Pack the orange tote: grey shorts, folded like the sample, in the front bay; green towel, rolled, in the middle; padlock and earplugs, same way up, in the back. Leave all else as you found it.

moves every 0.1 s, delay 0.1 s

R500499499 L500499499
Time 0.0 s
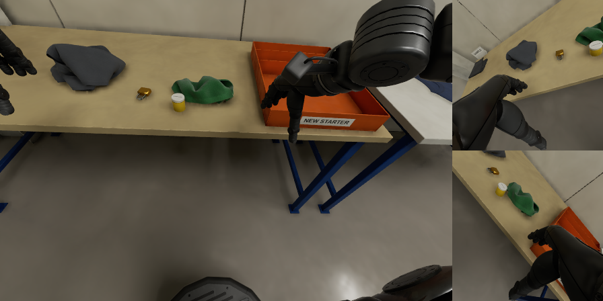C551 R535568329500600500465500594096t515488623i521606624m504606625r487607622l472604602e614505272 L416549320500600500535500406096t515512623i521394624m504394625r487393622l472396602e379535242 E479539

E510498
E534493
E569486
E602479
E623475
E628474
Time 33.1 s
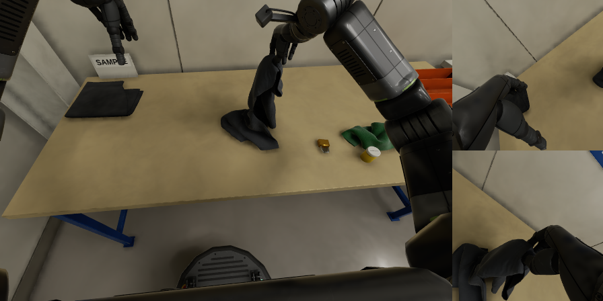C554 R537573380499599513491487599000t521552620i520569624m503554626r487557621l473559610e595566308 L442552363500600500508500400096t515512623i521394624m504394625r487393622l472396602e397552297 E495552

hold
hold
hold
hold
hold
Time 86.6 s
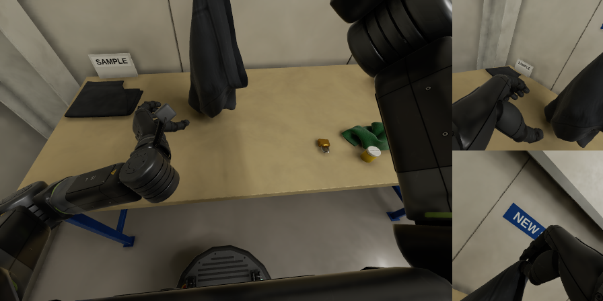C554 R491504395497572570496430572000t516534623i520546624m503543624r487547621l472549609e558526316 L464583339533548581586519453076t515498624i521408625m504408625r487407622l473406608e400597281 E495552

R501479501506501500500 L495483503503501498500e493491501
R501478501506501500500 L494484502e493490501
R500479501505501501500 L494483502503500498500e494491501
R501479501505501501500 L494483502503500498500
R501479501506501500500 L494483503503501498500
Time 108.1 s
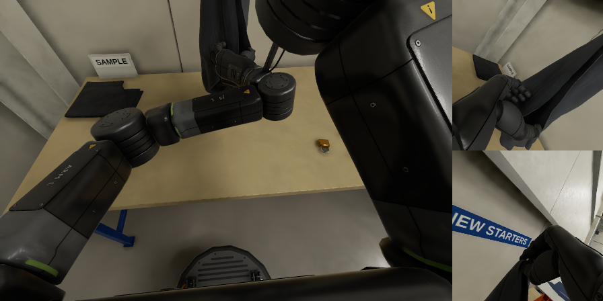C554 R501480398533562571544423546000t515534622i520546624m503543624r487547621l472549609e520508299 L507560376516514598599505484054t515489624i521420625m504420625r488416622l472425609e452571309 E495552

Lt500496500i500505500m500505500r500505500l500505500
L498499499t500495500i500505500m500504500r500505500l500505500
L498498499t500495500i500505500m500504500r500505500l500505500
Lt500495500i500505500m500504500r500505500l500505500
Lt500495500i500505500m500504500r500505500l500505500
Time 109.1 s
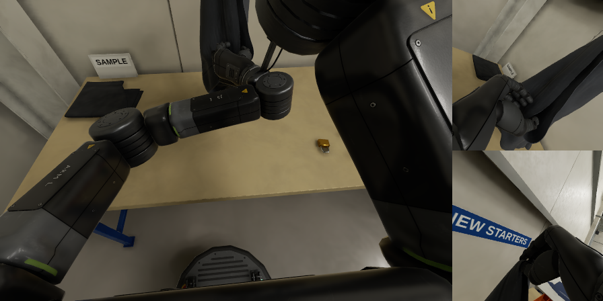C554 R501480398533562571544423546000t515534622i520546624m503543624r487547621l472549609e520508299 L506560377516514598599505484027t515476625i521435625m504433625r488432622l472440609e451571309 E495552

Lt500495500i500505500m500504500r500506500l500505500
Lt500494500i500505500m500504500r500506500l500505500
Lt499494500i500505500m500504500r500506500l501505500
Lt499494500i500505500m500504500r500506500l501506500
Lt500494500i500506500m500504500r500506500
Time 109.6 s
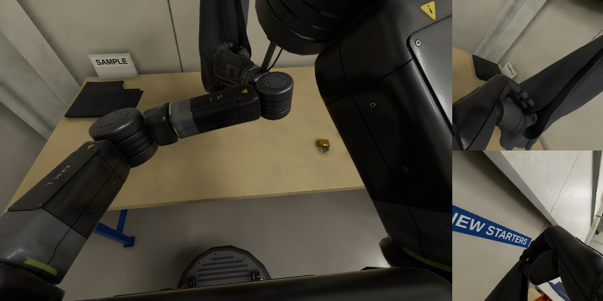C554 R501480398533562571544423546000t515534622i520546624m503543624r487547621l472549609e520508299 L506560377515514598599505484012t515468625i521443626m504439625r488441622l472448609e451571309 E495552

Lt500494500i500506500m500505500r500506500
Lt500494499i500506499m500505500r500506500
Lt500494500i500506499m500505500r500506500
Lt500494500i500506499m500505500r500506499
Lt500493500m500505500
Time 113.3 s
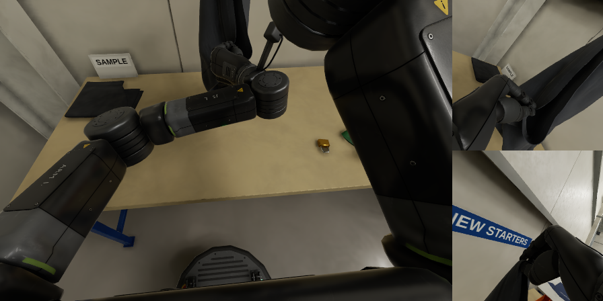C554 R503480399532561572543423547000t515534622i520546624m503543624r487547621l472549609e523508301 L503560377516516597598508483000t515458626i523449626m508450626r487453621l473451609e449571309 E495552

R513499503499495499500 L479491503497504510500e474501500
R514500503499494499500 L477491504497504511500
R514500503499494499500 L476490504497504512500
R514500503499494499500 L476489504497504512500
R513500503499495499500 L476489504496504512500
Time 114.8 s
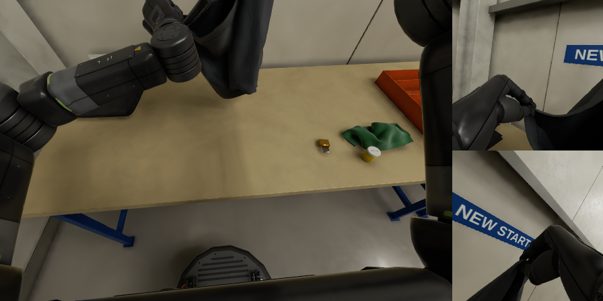C554 R521486406515564576523423560000t515534622i520546624m503543623r487547621l472549609e562512310 L470544386516544588571557459000t515457625i522450626m508449626r487453621l473451609e410555304 E495552

R509507501500494499500 L482482506497504512500
R508509501499494499500 L483481507497504512500
R509510501499495499500 L483480507497504512500e486481491
R507510500499495499500 L484479507497504511500
R507510500499494498500 L484479507496504512500
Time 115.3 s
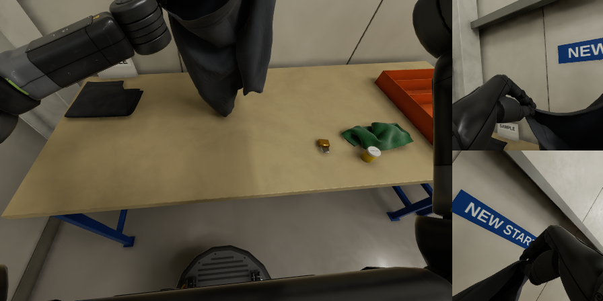C554 R525492407508564576515424563000t515534622i520546624m503543623r487547621l472549609e571516311 L461535390512552585554568450000t514457625i522450626m509449626r487453621l473451609e402547299 E495552

R505511500499494498500 L485479508496504512500
R505511500500494499500 L486478508497503512500
R502512500500494499500 L487478508497504512500
R502511500499494499500 L489478508497504512500
R501511499499495499500 L489477508497504512500
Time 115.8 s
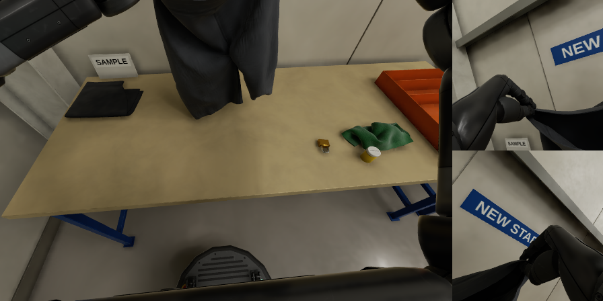C554 R526498408502565576507424565000t515534622i520546624m503543623r487547621l472549609e579521311 L453526395506560580536574443000t514457625i522450626m509448627r487453621l473451609e398539296 E495552

R500512499499495499500 L490478508497504512500e501481496
R500513499499494499500 L490478508496504512500
R501513499499494499500e509505499 L491477508496504512500
R501512499499495499500 L493477507497504511500
R500511499500495499500 L494479507498503510500
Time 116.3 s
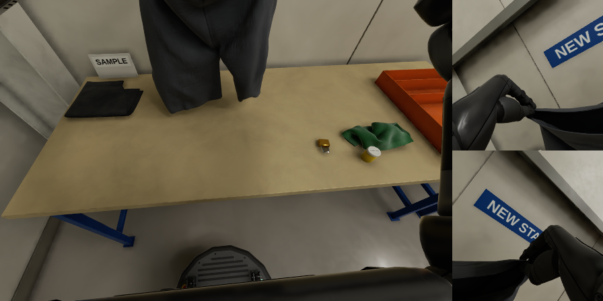C554 R526505408496566575499425566000t515534622i520546624m503543623r487547621l472549609e584525310 L448515399498565576516575436000t514457625i522451625m509448627r487453621l473451609e399530294 E495552

R499509499500496499500 L495483505498502508500
R500506499500497499500 L496488503499502506500
R500502499 L498493501
hold
L500498498
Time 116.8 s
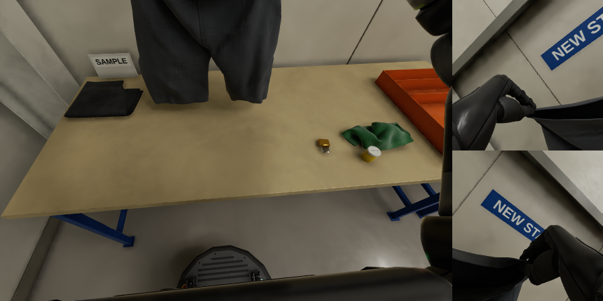C554 R526509409493567574494425566000t515535622i520546624m503543623r487547621l472549609e587527310 L446509402494567574506575434000t514457625i522451625m509448627r487453621l473451609e401525294 E495552

hold
hold
hold
hold
hold
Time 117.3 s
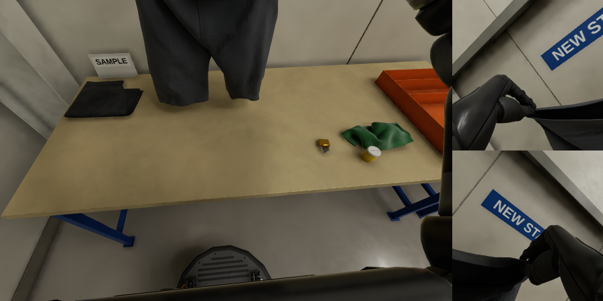C554 R526509409493567574494426566000t515535622i520546624m503543623r487547621l472549609e587527310 L446509402494566575506575434000t514457625i522451625m509448627r487453621l473451609e401525294 E495552

R500499499
hold
hold
hold
hold
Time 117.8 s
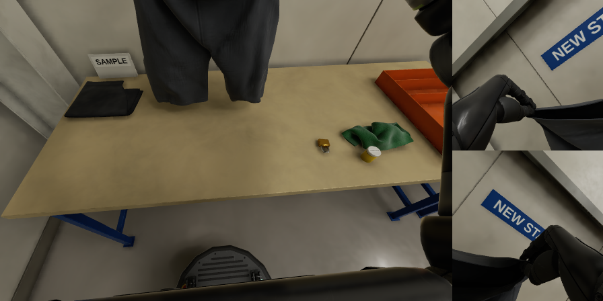C554 R526509409493567574494426566000t515535622i520546624m503543623r487547621l472549609e587528310 L446509402494566575506575434000t514457625i522451625m509448627r487453621l473451609e401525294 E495552

hold
hold
hold
hold
hold
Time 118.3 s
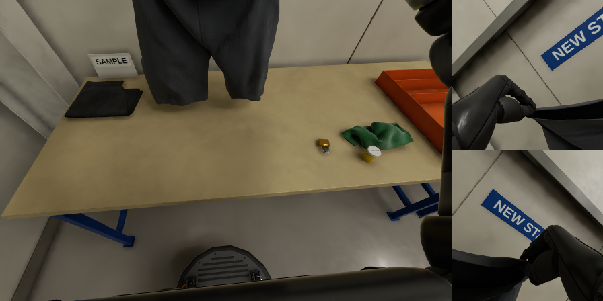C554 R526509409493567574494426566000t515535622i520546624m503543624r487547621l472549609e587528310 L446509402494566575506575434000t514457625i522451625m509448627r487453621l473451609e401525294 E495552

hold
hold
hold
hold
hold
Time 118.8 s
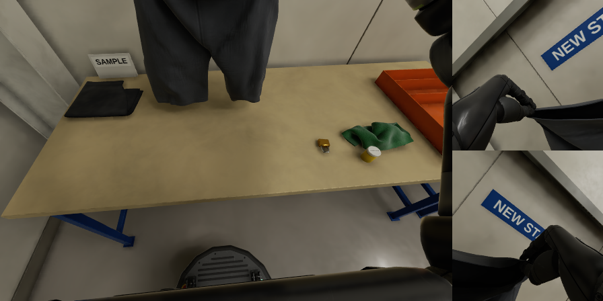C554 R526509409493567574494426566000t515535622i520546624m503543623r487547621l472549609e587528310 L446509402494566575506575434000t514457625i522451625m509448627r487453621l473451609e401525294 E495552

hold
hold
hold
hold
hold
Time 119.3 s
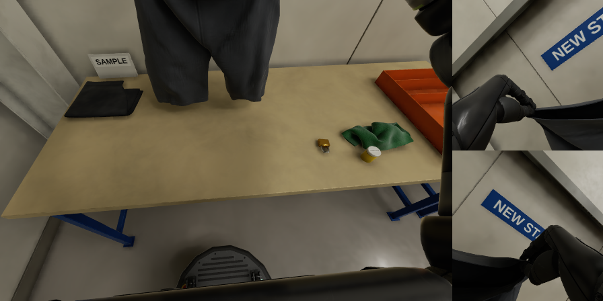C554 R526509409493567574494426566000t515535622i520546624m503543623r487547621l472549609e587528310 L446509402494566575506575434000t514457625i522451625m509448627r487453621l473451609e401525294 E495552

hold
hold
hold
hold
hold
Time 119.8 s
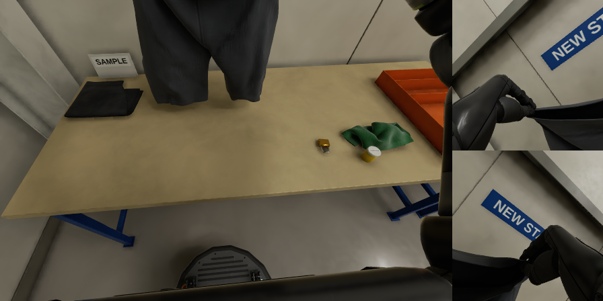C554 R526509409493567574494426566000t515535622i520546624m503543623r487547621l472549609e587528310 L446509402494566575506575434000t514457625i522451625m509448627r487453621l473451609e401525294 E495552

hold
hold
hold
hold
hold
hold
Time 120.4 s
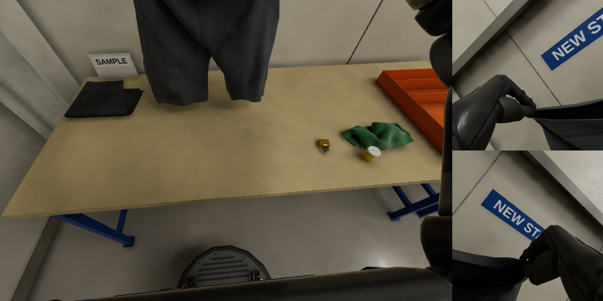C554 R526509409493567574494426566000t515535622i520546624m503543623r487547621l472549609e587528310 L446509402494566575506575434000t514457625i522451625m509448627r487453621l473451609e401525294 E495552

hold
hold
hold
hold
hold
hold
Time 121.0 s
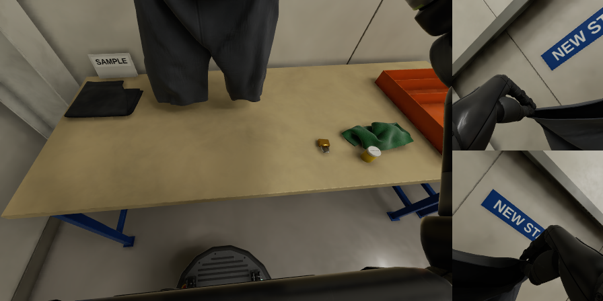C554 R526509409493567574494426566000t515535622i520546624m503543623r487547621l472549609e587528310 L446509402494566575506575434000t514457625i522451625m509448627r487453621l473451609e401525294 E495552

hold
hold
hold
hold
hold
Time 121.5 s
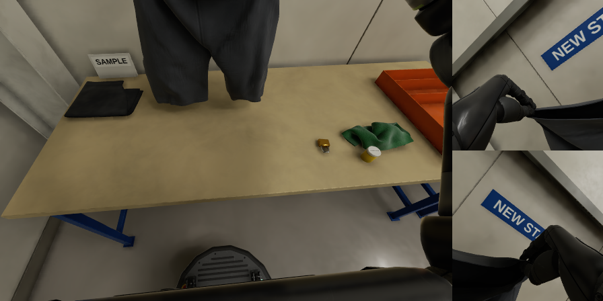C554 R526509409493567574494426566000t515535622i520546624m503543623r487547621l472549609e587528310 L446509402494566575506575434000t514457625i522451625m509448627r487453621l473451609e401525294 E495552

hold
hold
hold
hold
hold
hold
hold
hold
hold
hold
hold
hold
hold
hold
R500498498
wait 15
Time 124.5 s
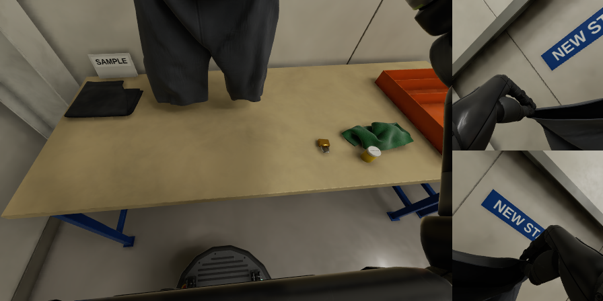C554 R526509409493567574494426566000t515535622i520546624m503543623r487547621l472549609e587528310 L446509402494566575506575434000t514457625i522451625m509448627r487453621l473451609e401525294 E495552

hold
hold
hold
hold
hold
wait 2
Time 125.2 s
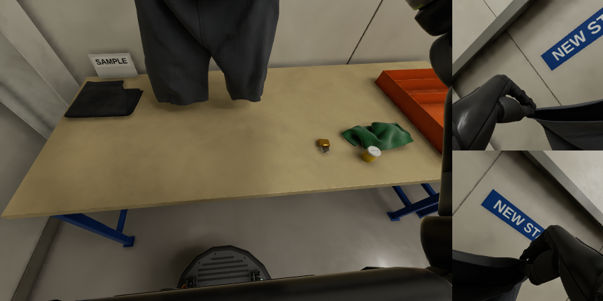C554 R526509409493567574494426566000t515535622i520546624m503543624r487547621l472549609e587528310 L446509402494566575506575434000t514457625i522451625m509448627r487453621l473451609e401525294 E495552

hold
hold
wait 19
R501500508501500500500 L500500508
R501502518502500500500 L500502518502500500500
R502505532503500500500 L501506532504500501500
